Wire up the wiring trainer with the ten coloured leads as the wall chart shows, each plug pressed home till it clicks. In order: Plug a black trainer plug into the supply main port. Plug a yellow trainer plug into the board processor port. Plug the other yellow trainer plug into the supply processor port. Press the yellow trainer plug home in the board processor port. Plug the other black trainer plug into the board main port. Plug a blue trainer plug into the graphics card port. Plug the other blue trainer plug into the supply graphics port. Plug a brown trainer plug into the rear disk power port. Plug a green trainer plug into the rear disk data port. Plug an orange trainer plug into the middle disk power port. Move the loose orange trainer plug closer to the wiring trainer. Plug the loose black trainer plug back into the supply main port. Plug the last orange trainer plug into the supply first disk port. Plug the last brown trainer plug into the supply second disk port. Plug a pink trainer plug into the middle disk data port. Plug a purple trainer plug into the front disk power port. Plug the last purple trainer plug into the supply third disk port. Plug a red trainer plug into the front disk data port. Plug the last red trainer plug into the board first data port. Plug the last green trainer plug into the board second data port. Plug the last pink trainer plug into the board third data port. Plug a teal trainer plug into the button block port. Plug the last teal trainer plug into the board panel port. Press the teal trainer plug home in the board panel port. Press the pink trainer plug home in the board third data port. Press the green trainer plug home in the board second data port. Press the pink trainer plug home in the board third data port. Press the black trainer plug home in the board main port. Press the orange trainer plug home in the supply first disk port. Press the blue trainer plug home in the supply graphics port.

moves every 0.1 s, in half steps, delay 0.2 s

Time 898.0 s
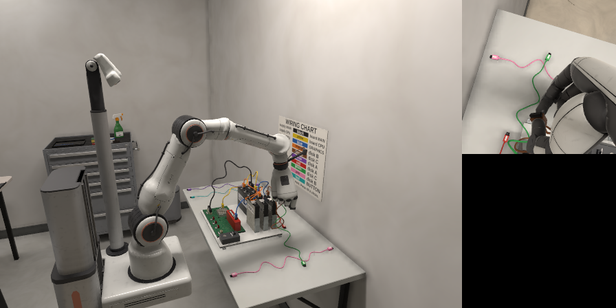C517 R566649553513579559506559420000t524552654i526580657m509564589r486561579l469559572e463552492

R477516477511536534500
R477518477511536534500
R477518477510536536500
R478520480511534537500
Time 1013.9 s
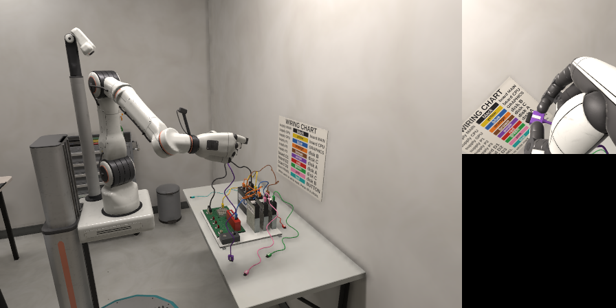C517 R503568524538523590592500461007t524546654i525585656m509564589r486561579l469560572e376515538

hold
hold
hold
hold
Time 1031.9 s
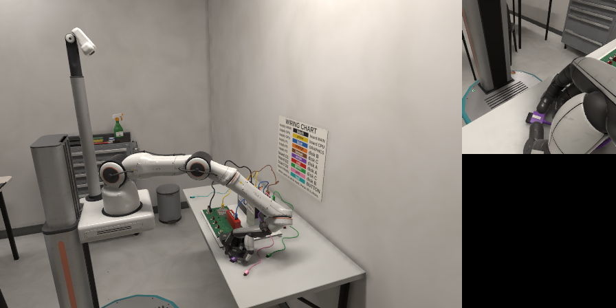C517 R502703517463586466423493564006t525545654i526584656m509562594r486558584l470558576e467596528

R508458506i501494498m500501497r500502498
R513440510502502497500m500501499
R516422515504504495500t501507497i501494497r500502499
R517408521507504491500t501509497i501492496
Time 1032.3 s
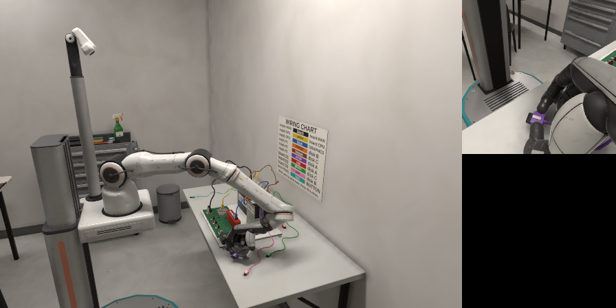C517 R503698518464587466423493564007t525545654i525584656m509563589r486559580l469559573e467593529

R519402525510504487500t502511496i502490495
R520400529511506483500t502512495i502488494
R519402531513508480500t502514494i503487494
R519402533517510478500t502516493i503485493
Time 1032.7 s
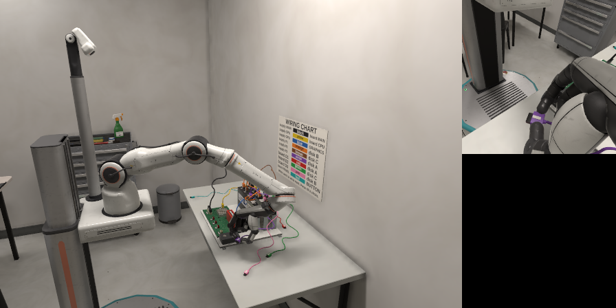C517 R508679523470591472424495565007t525545654i525584656m509564589r486561579l469559572e463577529

R518404535520510475500
R519406538520510472500t502518492i502483492
R519408543521512471500t502519492
R520412546524512470500
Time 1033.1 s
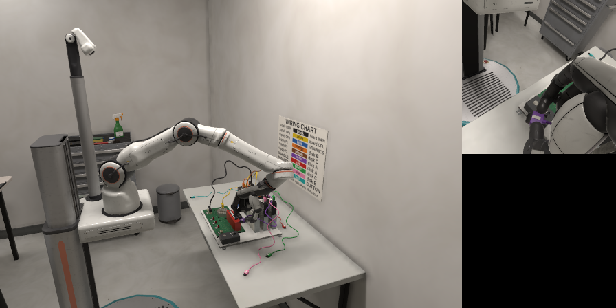C517 R513659530485597484428500569007t525545654i526584656m509564589r486561579l469559572e455558529

R520412546525510469500
R520414549523510467500
R521420550523512467500
R522422556523512467500t502517492i503485492
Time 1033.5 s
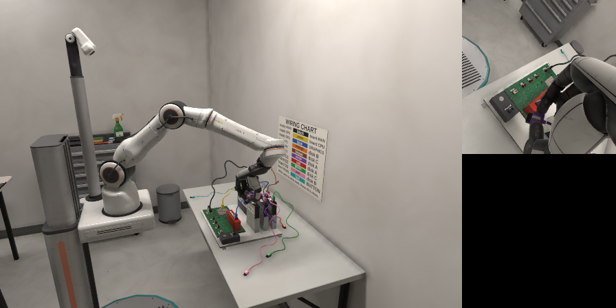C517 R519640541507600500434505575007t525545655i525584657m509564589r486561579l469559572e442542529

R521426557523512467500t502519491i503483491
R523428561523510467500
R523430564525510466500
R524434570523510467500
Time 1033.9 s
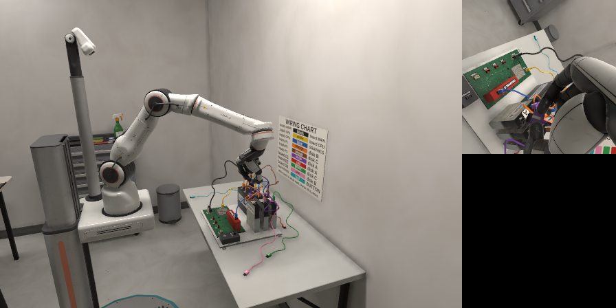C517 R524625552528595512441507580007t525545655i525584657m509564589r486561579l469559572e429531531

R526438574523510467500
R526444580521510468500
R525448581519510469500
R526450587520508472500
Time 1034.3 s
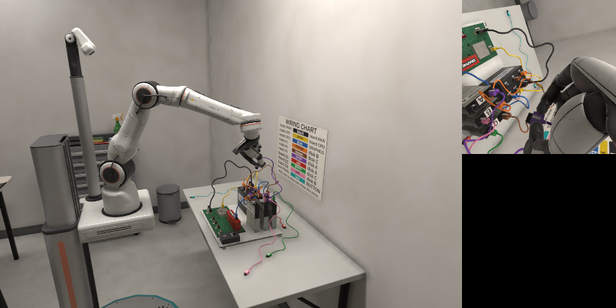C517 R532608570554581525450506587007t525545655i525584657m509564589r486561579l469559572e418524533

R527456588518506474500
R528464594516506477500
R525470597512504482500
R524478598510504485500
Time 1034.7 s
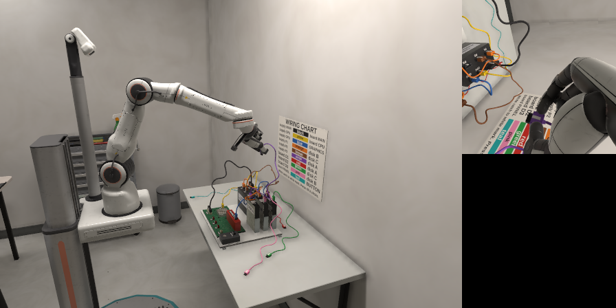C517 R538598586568567530457504590007t525545655i525584657m509564589r486561579l469559572e412521537

R523486603509502489500
R516502602506500492500
R512516604
R501538595
